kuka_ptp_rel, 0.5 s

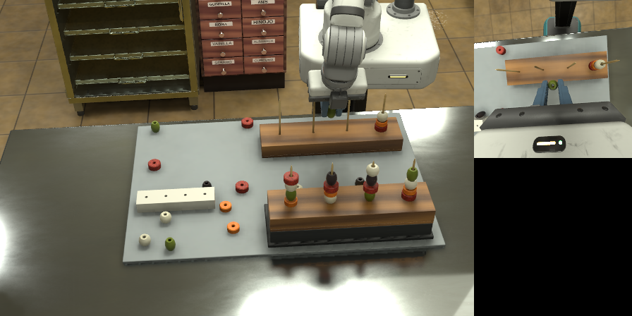R joints 7 24 110 -5 67 -9, 462 -69 1033, -37 -4 -93, -10 100 -1, 19. Torso joints 554. Camera 1651 -162 1930, -75 -7 -65, -6 100 -4

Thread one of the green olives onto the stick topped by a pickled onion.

PTP_REL {A1 -8.41, A2 -4.99, A3 2.13, A4 3.42, A5 3.17, A6 6.43}
GRIP(17.8)
